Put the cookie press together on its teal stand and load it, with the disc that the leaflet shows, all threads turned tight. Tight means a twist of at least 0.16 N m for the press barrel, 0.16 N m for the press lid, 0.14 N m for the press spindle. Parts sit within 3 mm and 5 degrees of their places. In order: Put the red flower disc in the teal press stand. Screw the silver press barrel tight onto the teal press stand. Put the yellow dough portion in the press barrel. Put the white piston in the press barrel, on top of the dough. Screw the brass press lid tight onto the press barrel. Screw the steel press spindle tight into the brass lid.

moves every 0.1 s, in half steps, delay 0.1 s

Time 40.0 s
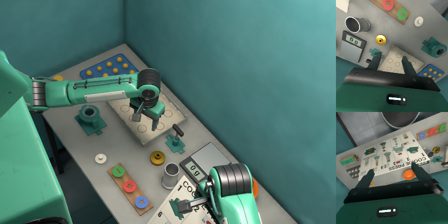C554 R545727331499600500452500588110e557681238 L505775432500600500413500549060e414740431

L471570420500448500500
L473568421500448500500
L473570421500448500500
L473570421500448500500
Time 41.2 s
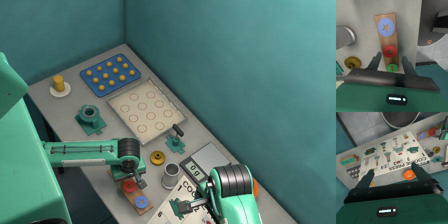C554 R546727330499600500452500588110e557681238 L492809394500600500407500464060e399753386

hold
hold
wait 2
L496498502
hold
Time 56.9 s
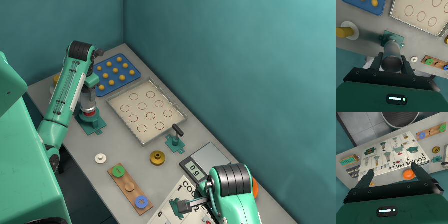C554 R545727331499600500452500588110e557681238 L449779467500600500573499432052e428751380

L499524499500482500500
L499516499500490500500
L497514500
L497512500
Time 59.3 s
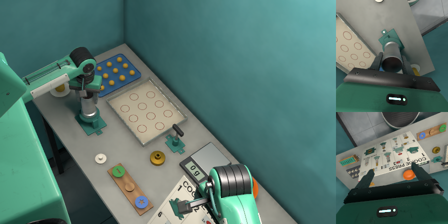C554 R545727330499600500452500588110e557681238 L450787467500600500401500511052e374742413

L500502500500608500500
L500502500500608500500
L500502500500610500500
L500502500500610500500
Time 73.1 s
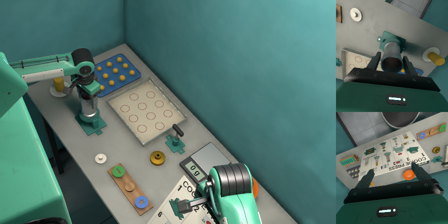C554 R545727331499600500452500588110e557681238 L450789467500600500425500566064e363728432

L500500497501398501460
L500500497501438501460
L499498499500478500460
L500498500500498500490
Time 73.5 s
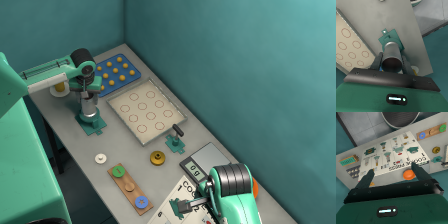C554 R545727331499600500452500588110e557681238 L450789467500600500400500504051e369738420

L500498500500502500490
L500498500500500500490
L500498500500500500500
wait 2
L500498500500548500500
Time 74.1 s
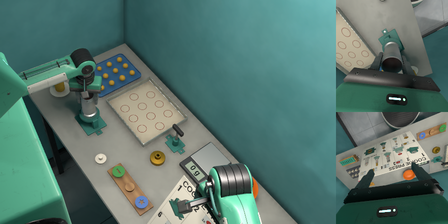C554 R545727331499600500452500588110e557681238 L450789467500600500400500504052e369738419

L500498500500594500500
L500498500500612500500
L500498500500614500500
L500498500501614499500
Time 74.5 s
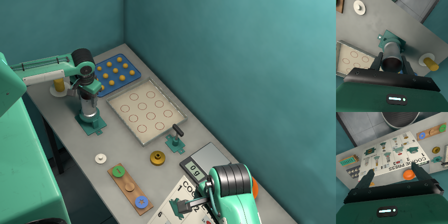C554 R545727331499600500452500588110e557681238 L450789467500600500421500561052e364731429

L500498500501616499500
L501498499500616500500
L501498499500614500500
L501498499500616500500
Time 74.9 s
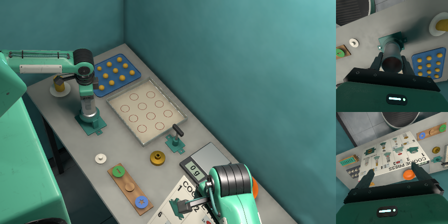C554 R545727331499600500452500588110e557681238 L450789467500600500492500600052e361718443

L500498497500616500500e505452544
L500498497500614500500
L500498497500616500500
L500498497500616500500
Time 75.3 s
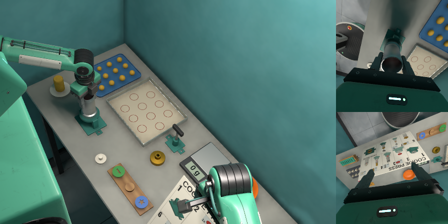C554 R545727331499600500452500588110e557681238 L450789467500600500568500573052e361707453

L500498497500614500500
L500498497500614500500e510472524
L500498497499612499500
L500498497499614499500
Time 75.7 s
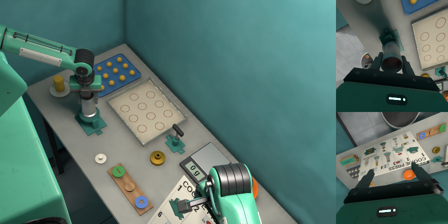C554 R545727331499600500452500588110e557681238 L450789467500600500600500498052e364699460

L500498497499610499500
L500498497499596499500
L500498497499580499500
L500498497499556499500
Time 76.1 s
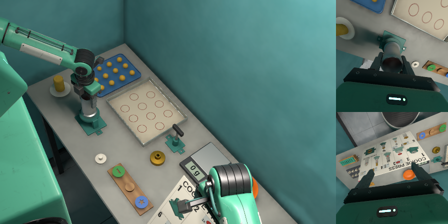C554 R545727331499600500452500588110e557681238 L450789467500600500577500436052e366694463

L500498497499536499500
L500498497499518499500
hold
hold
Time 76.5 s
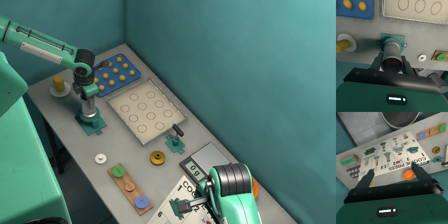C554 R545727331499600500452500588110e557681238 L450789467500600500555500417052e367692464

L500498497499502499513
hold
hold
hold
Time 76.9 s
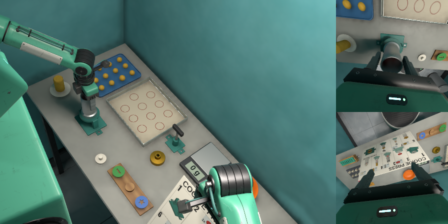C554 R545727331499600500452500588110e557681238 L450789467500600500555500416065e367692465

hold
hold
L499480499
L499458499
L499434501501498501500
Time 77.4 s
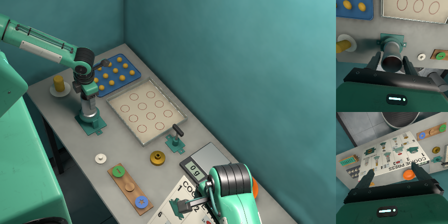C554 R545727331499600500452500588110e557681238 L450788467500600500554499416065e366691465

L497422506500494500497
L495428528500488500500
L490452554500484500500
L479480580500480500497
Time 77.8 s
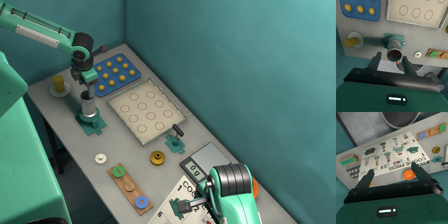C554 R545727331499600500452500588110e557681238 L449774470500600500558500419062e364680468

L465502594500476500494
L451520592500476500500
L441532582500476500500
L431542572500476500500
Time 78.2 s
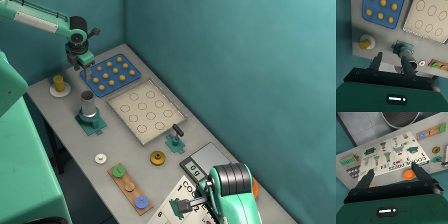C554 R545727331499600500452500588110e557681238 L441775490500600499572499431056e363673469

L425546561501476501500
L420550548503476500500
L420554540503476500500
L424556527500478500500
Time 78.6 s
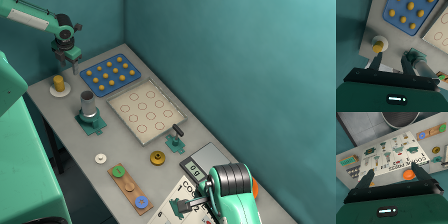C554 R545727331499600500452500588110e557681238 L425785503500600500583500445056e361672469

L434552517500480500500
L455542507501486501500
L477528500501492501500
L491514497
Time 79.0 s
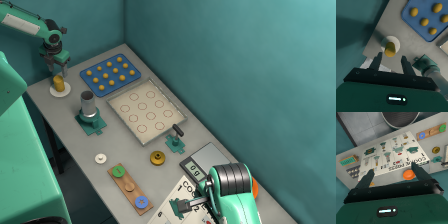C554 R545727331499600500452500588110e557681238 L414795507500600500589500455056e360675467

L497500497501498499500
hold
hold
L500498497
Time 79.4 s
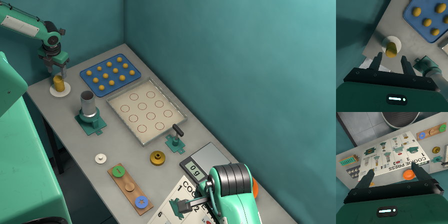C554 R545727331499600500452500588110e557681238 L413797507501600500590499457056e360676467

hold
L501498499
hold
hold
L500496497
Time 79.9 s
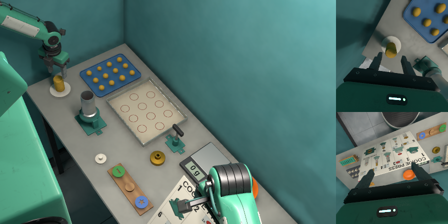C554 R545727331499600500452500588110e557681238 L414797507501600500590499457056e360676467

hold
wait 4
L497512497
L494526497e500540489
L494532497
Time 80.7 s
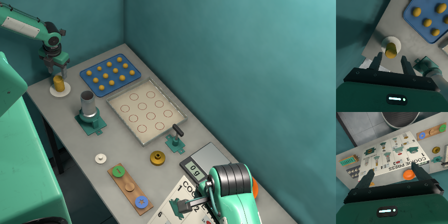C554 R545727331499600500452500588110e557681238 L414798507501600500590500457056e360677467

L496532499
L499526499501500501500
L500522497
L500510497
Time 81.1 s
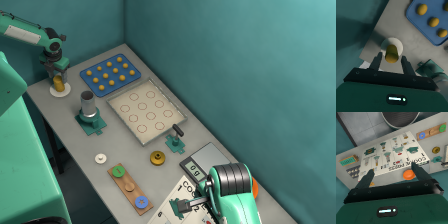C554 R545727331499600500452500588110e557681238 L413805507500600500590500457056e360685464

L500502497500500500500
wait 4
L499496499
hold
hold
hold
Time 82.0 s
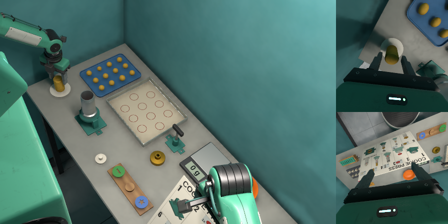C554 R545727331499600500452500588110e557681238 L413807507500600500590500457056e361687464

L497496497500500500477
hold
L500498497
hold
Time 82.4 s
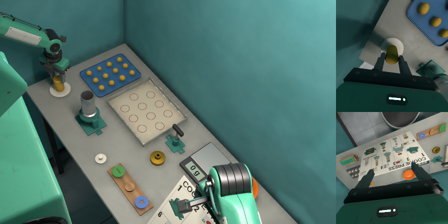C554 R545727331499600500452500588110e557681238 L413807507500600500590500457038e361687464

L501488499500498500500
L503470497500496500500
L518446501501486499497
L543424505501474499500
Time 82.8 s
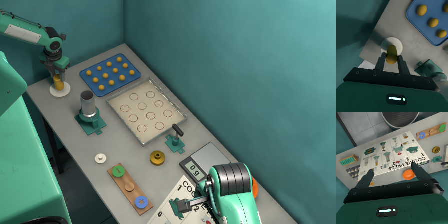C554 R545727331499600500452500588110e557681238 L413803507500600500591500459035e360685464

L565416504500466500500
L581420500499464501500
L588424493500462500500
L587426481500462500500
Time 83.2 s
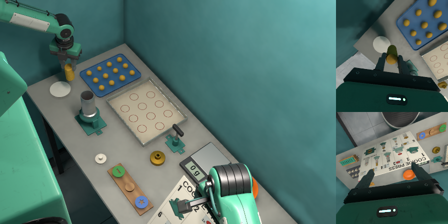C554 R545727331499600500452500588110e557681238 L428787508500600500598500483034e362678467

L583428469500462500500
L578428453500462500500
L567432436500462500500
L554436421500460500500
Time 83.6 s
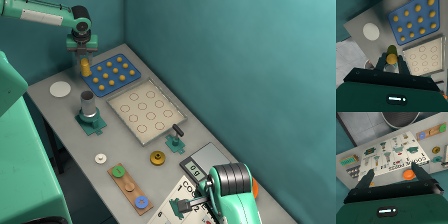C554 R545727331499600500452500588110e557681238 L445772501500600500599500511034e365680469

L536444407500462500500
L519452399499462499500
L502464397499462499500
L491478400500466500500
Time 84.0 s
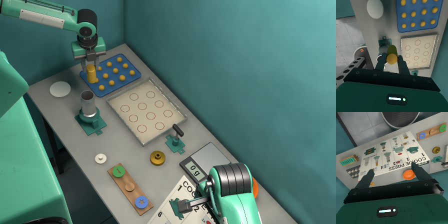C554 R545727331499600500452500588110e557681238 L452761481500600500592500538034e365676469

L487492418500472500500
L488506447499480499500
L491510475497490500500
L496504490
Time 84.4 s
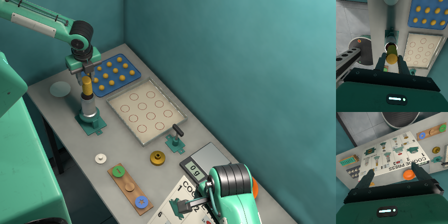C554 R545727331499600500452500588110e557681238 L450760467500600500584499554034e363672469

hold
hold
hold
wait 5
L498500496
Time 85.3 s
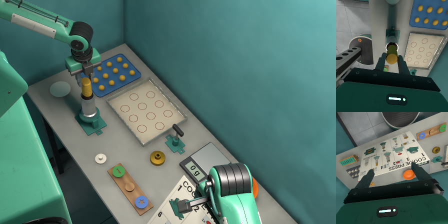C554 R545727331499600500452500588110e557681238 L450761467500600499584500554034e363672469

hold
hold
L499496499
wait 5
L497512500
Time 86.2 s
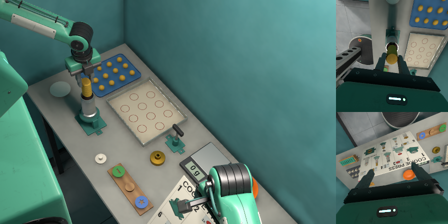C554 R545727331499600500452500588110e557681238 L450761467500600499584500554034e363672469

L496526502503500500500
L496538499
L497544497
L497546497
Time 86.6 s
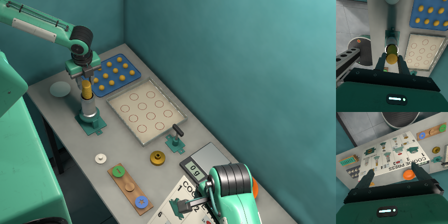C554 R545727331499600500452500588110e557681238 L450766467500600501584500554034e363676469

L500544497
L500536497
L498528496
L497514497
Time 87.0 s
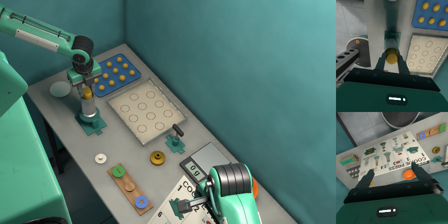C554 R545727331499600500452500588110e557681238 L449776467500600500584500554034e364684466

L499502499
hold
hold
L499498499500500500510
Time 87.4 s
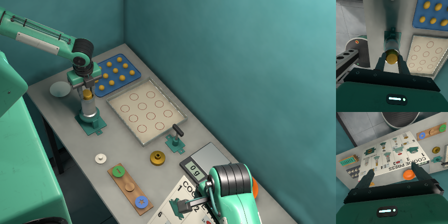C554 R545727331499600500452500588110e557681238 L449778467500600501584500554034e364686466

hold
hold
hold
hold
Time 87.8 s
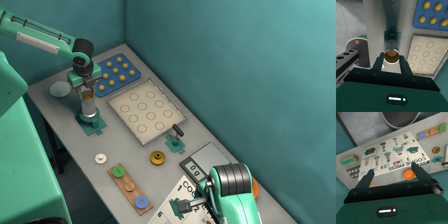C554 R545727331499600500452500588110e557681238 L449778467500600500584500554044e364686466

hold
L498478496500498500500
L500460494500494500497
L505452480500484500500
L512460459500474500500
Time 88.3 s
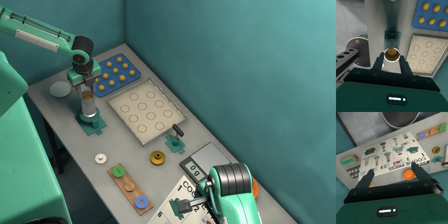C554 R545727331499600500452500588110e557681238 L449775467500600500583500555044e364683467

L521488434500464500500
L529520415500456500500
L532546406500450500489
L531560407500448500500
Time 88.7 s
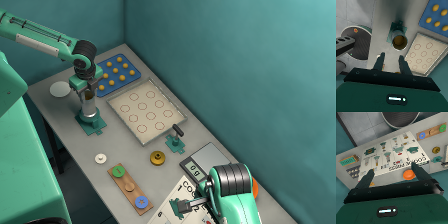C554 R545727331499600500452500588110e557681238 L454772455500600500566500575041e365690465

L528570413500450500500
L525576416500450500500
L524580423500450500500
L523584430500450500500
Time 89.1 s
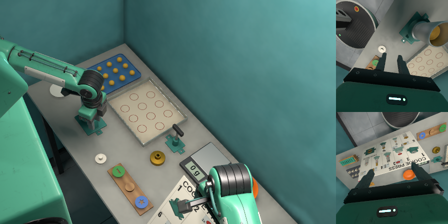C554 R545727331499600500452500588110e557681238 L460786437500600500534500594032e371713454

L517584444501452499500e517578425
L512580456501458499500e513564429
L505562474500470500500
L501538490500482500500
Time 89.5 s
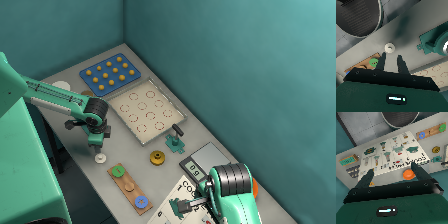C554 R545727331499600500452500588110e557681238 L464804424500600500500500600032e374729438

L500518497
L499504499501498499500
hold
hold
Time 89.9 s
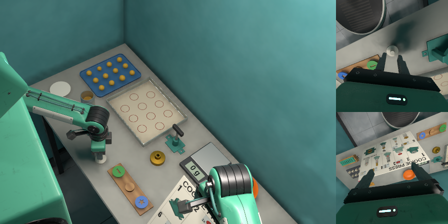C554 R545727331499600500452500588110e557681238 L465810423500600500492500600032e375732435

hold
hold
L499498501
hold
hold
